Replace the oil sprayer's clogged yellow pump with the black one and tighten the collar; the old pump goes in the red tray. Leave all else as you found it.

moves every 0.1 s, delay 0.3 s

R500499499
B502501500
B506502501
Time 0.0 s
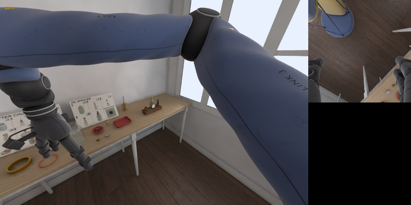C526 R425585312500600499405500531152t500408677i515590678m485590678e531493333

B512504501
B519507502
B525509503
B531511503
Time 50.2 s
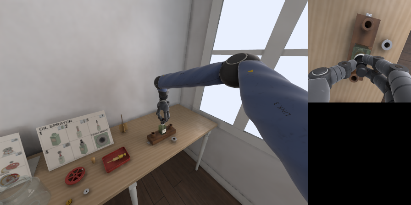C526 R519635435500600500570500428009t500483676i515515678m485515678e577517345

Rt500496500i500504500m500504500
Rt500492500i500509500m500509500
Rt500490500i500512500m500512500
Ri500509500m500509500
hold
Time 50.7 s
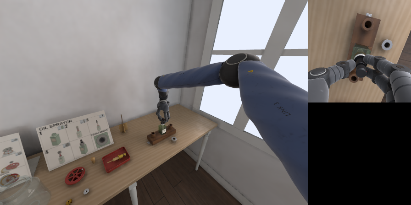C526 R519635435500600500570500428017t500479677i515518678m485518678e577517345

hold
R499495499t500495500i500505500m500505500
R499489499
R499479499
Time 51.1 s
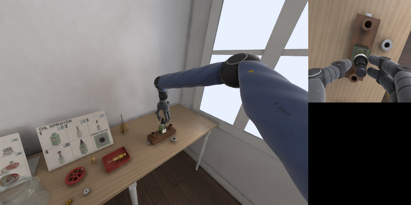C526 R519635435500600500570500428035t500470677i515528678m485528678e577517345

R499467499
R506462494500495500500t500493500i500507500m500508500
R518462487500485500500t500492500i500508500
R532475479500475500500
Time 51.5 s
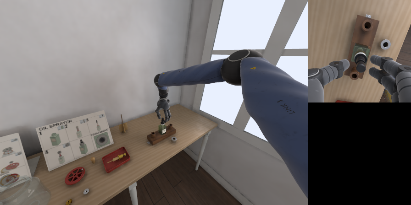C526 R519629435500600500570500428044t500466677i515533678m485533678e577514344

R543491473499467500500t500497500
R545509471499463500500e536483483
R539524475499463500500e530492487
R527538481499467500500
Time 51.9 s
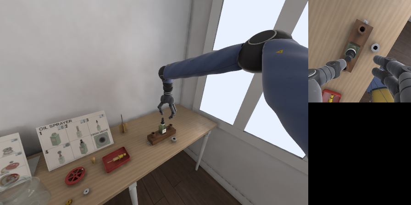C526 R528617429500600501586501449059t500458677i515540678m485540678e584502338

R513549490499474500500
R504555496500479500500e506534516
R499557498500482499500e506542518
R499552499500485500500e503539516
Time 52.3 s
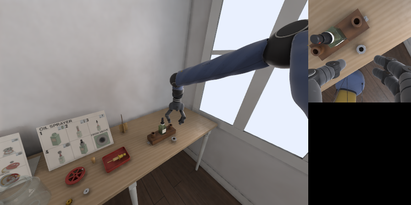C526 R543629420500600500600500498060t500458677i515541678m485540678e597498332

R499546499501486500500e505540514
R499534499501489500500e506535511
R499523498501493500500e503525508
R499512499501496500500e499513505
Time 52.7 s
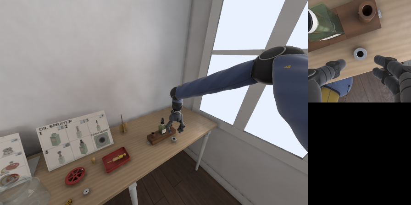C526 R544653420500600499597500523060t500458677i515541678m485540678e599512338

R498505499e499508503
hold
hold
hold
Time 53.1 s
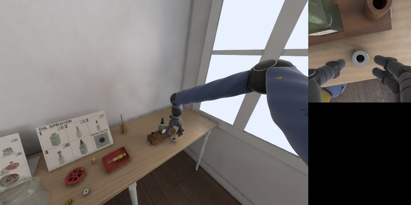C526 R543662419500600500594500533060t500458677i515541678m485540678e601522341

hold
R499498499
hold
hold
R499498500
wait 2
R499506499m500499500
R499514499t500504499i500497499m500497499
R499520499t500502500i500497500m500498500
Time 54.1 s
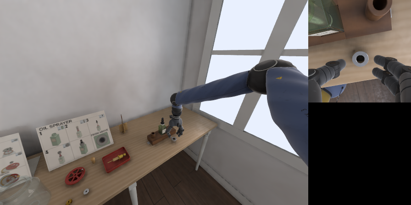C526 R544662420500600500595500533060t500458677i515541678m485540678e601522341

R499522499t500505499i500496499m500497499
R499520498t500500501i500500501m500500501
R498515499i500500501
R498508499i500501500m500501500
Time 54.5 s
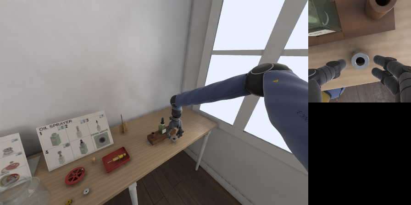C526 R544667420500600500595500532056t500460676i515539678m485538678e601525342

hold
hold
Rt500505499i500496500m500496500
R499499500t500513499i500489500m500488500
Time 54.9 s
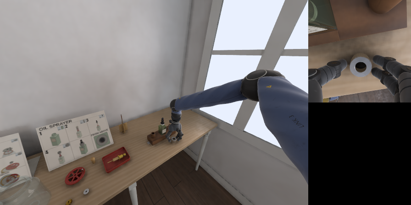C526 R544674419500600500595500533055t500460677i515538678m485538678e600530344

Ri500489500
Rt500501500i500499500m500499500
Rt500502499i500498499m500499499
Rt500507497i500495498m500495498
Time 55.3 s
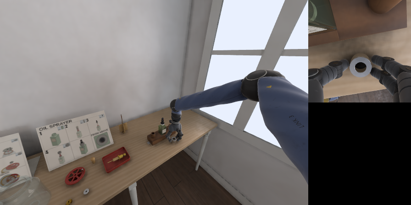C526 R544674420500600500595500533042t500468676i515532678m485532678e600530344

Rt500513497i500491498m500491498
Rt500511497
hold
Ri500491498m500491498
hold
R499497499
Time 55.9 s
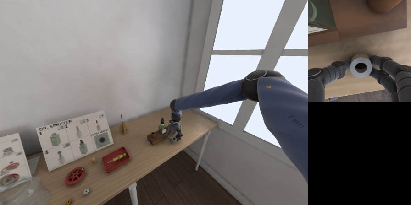C526 R544674420500600500595500533037t500471676i515530677m485530678e600530344

R499492499
R499485499
R499473499
R499463499
R499452500
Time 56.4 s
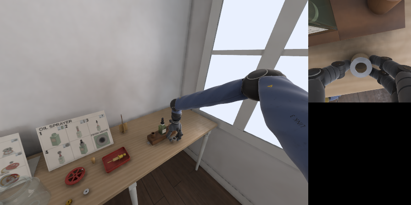C526 R544673420500600500595500532036t500471676i515530677m485530678e600529343

R499445499
R499441500499498500500
R499441499499495499500
R498442500499494499500
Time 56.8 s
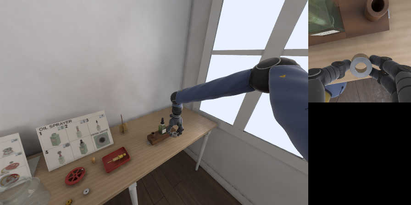C526 R544656420500600501595500533036t500471676i515530677m485530678e602520340

R495443502499493500500
R485448508499492500500
R473457514500491500500
R461473521500492499500
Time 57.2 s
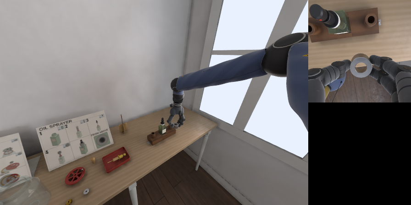C526 R544632420500600500592500539036t500471676i515530677m485530678e601504334

R455488525500493499500
R456499524499493500500
R463503520500494500500
R478507512
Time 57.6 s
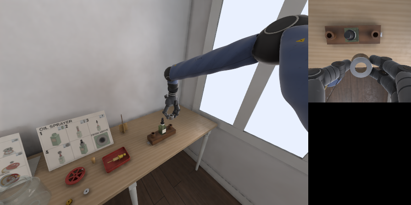C526 R532617427500600500587500550036t500471676i515530677m485530678e589496334

R489509505501499500500
R498506501
R499502499
hold
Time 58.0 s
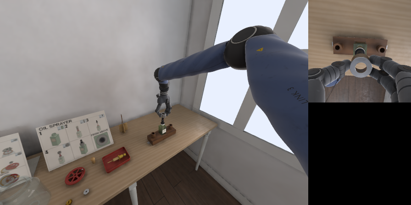C526 R520619434500600499583500555036t500471676i515530677m485530678e572500338

R499499498
R499500498
R499505499
R498512499
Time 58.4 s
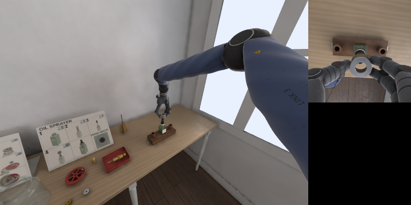C526 R519620434500600500583500555036t500471676i515530677m485530678e571501339

R498516499
R498516499
R498515498
R498515498
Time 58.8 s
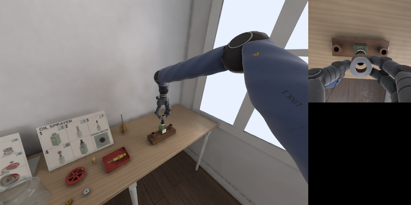C526 R519624434500600500583500555036t500471676i515530677m485530678e572503340

R499516499
R499517500
R499518499
R499516499
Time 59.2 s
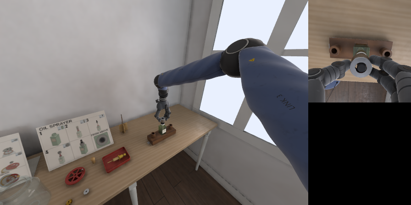C526 R518631434500600500583500555036t500471676i515530677m485530678e572507342

R499511499
R499507499
R499504498
hold
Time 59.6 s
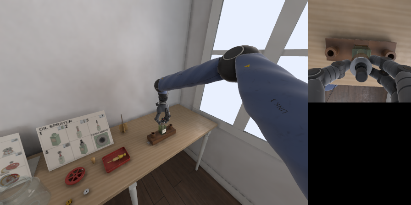C526 R518639434500600500583500555036t500471676i515530677m485530678e573512344

hold
hold
R498500499500513500500t500512497i500490498m500490498
R498500500500529500500i500489497m500489497
R499500500500543500500
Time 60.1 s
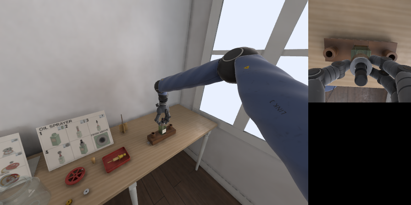C526 R519640434500600500583500555036t500471676i515530677m485530678e573513344

R499500500500551500500
R499500500500554500500
R499500500501555500500
R499500500501554500500
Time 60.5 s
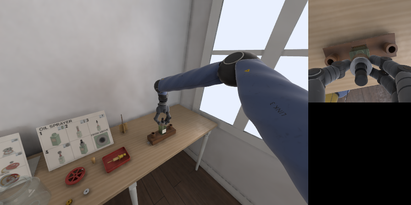C526 R518640435500600500598500522036t500471676i515530677m485530677e575517346

R499500500500555500500
R500500500500555500500
R500500500500554500500
R500500499500553500500
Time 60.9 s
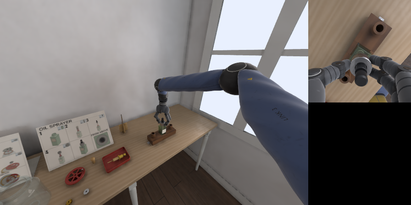C526 R518640435500600501585500447036t500471676i515530677m485529677e580526347

R500500499500552500500e501517503
R500500498500552500500
R500499498500551500500
R500500498500550500500
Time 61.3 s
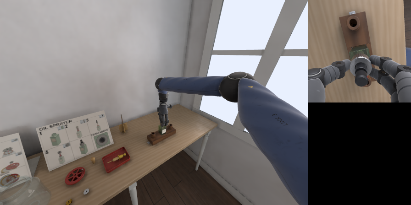C526 R519640435500600500522500402036t500471676i515529677m485529677e583534349

R500500498500550500500
R500500498500550500500e497511503
R499500498500549500500e496505502
R499499497500548500500e495501502
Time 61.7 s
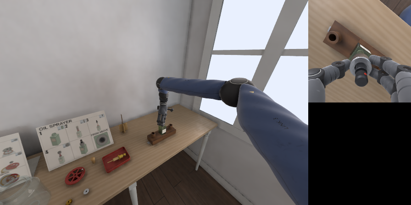C526 R519640435499600500449500414036t500471676i515529677m485529677e586540350

R499500497500549500500e497502501
R499500497500550500500e497503501
R498500497500549500500e497504501
R498500497500549500500e497503501
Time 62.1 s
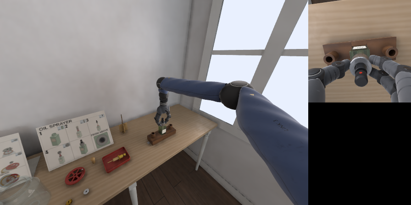C526 R520641435500600501405500469036t500470676i515529677m485529677e586542350

R498500498500549500500e496502501
R498500498500549500500e497505501
R497500498500548500500e496504501
R497500498500549501500e497502501
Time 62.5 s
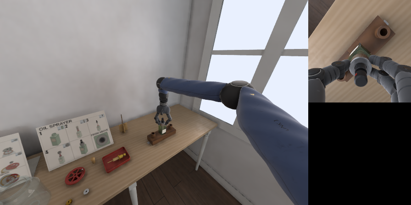C526 R520641434500600500408500539036t500471676i515529677m485529677e586542350

R497500498500548500500e496503501
R498500498500544500500e496500501
R497500498500536500500e494492500
R498500499500524500500t500507498i500495499m500495499e494489499
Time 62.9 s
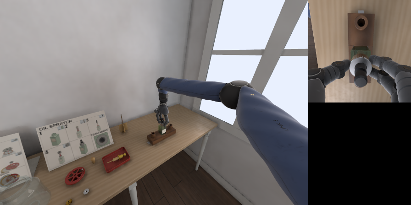C526 R519641434500600500457500590036t500471676i515529677m485529677e586542350

R498500499500511500500t500499500i500499500m500499500
R499500499500503500500t500498500i500501500m500501500
Rt500497500i500502500m500502500
Rt500496500i500504500m500504500
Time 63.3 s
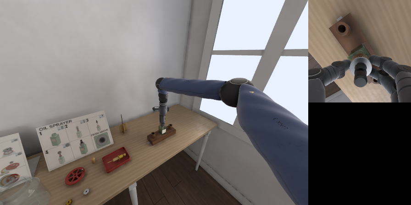C526 R519641434500600500508500600036t500471676i515529677m485529677e585538349

Rt500494500i500506500m500506500
Rt500494500i500506500m500506500
Ri500503500m500504500
Rm500501500
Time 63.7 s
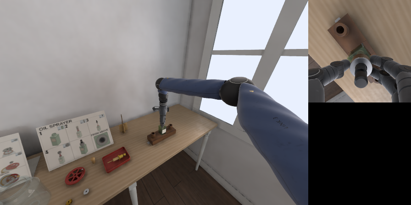C526 R519641434500600500511500599042t500467676i515532677m485532678e585538349

hold
R499498499500492500500e494493500
R499498499500478500500
R500497499500464500500
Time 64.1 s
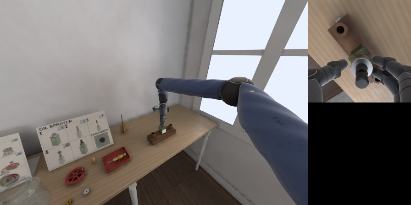C526 R519641434500600500511500599053t500462676i515537677m485538678e585538349

R500498499500455500500e493488499
R500499500500450500500
R500498500500448500500
R499499500500447500500e490483497
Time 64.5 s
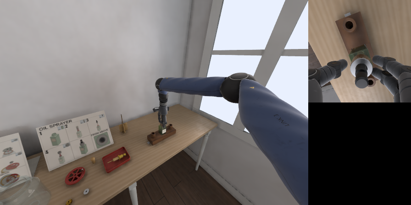C526 R519641434500600500473500596053t500462676i515537677m485537678e584534349

R499498500500448500500
R499498500500447500500
R500498500500446500500
R499499501500445500500e484483497
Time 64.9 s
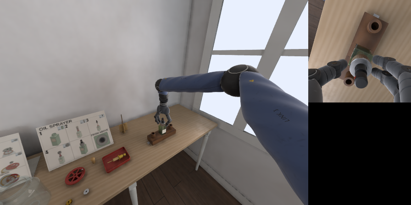C526 R519641434500600500414500551053t500462676i515537677m485537678e581526347

R498499501500445500500
R498499500500445500500
R499498500500443500500e481481495
R499498500500441500500
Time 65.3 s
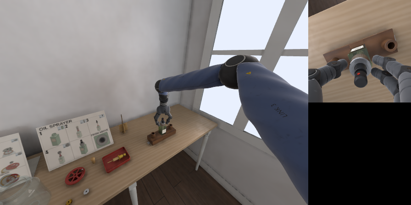C526 R519641435500600500407500464053t500462676i515537677m485537678e575516345

R498498499500441500500
R498499499500441500500e478484494
R498499500501440500500
R498498499500440500500
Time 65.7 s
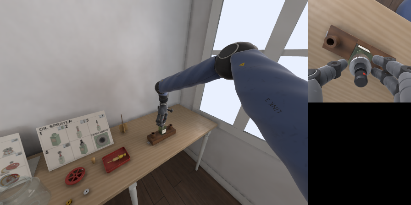C526 R519641435500600499455500411053t500462676i515537677m485537678e569509343

R498498499500446501500
R498498499500457501500e496500500
R500499498500472500500t500507500i500494500m500493500e506508504
R500499499500487500500t500512500i500489500m500489500
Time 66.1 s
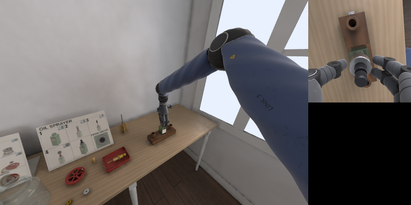C526 R519641435501600500540499408053t500462676i515537677m485537678e559501340

Rm500489500
Rt500502499i500498500m500498500
Rt500506498i500496499m500496499
Rt500512496i500492498m500492498
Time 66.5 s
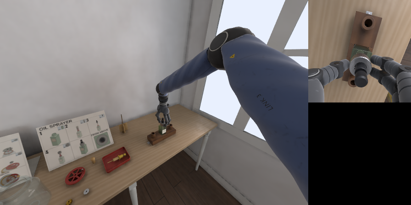C526 R519641435500600500569500428039t500469677i515531678m485531678e559500340

R499499499t500514496i500490497m500491497
Rt500514496i500488497m500489497
Rt500514496
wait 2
R499499499501515500500t500517495i500487497m500487497e515517508
R499499499501531500500t500526490i500480494m500480494e529529512
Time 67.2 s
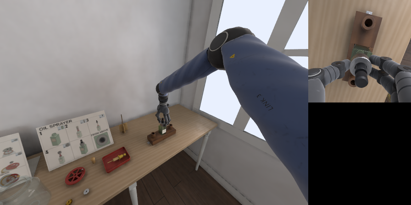C526 R519641435500600500569500427036t500470676i515529677m485529678e559500340

R501499500500545500500t500527489i500479493m500479493
R501499500500555500500i500478493m500479493
R500499499500559500500m500479493
R500499498500558500500
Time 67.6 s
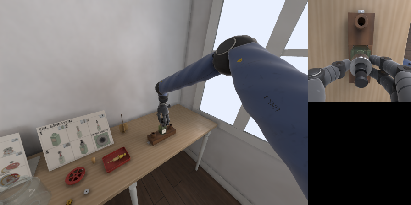C526 R519641435500600501545501411035t500471676i515529677m485529678e566505342

R500499498500556500500
R500499498500555500500
R500499498500551500500e505522507
R499499498500546500500e501513504
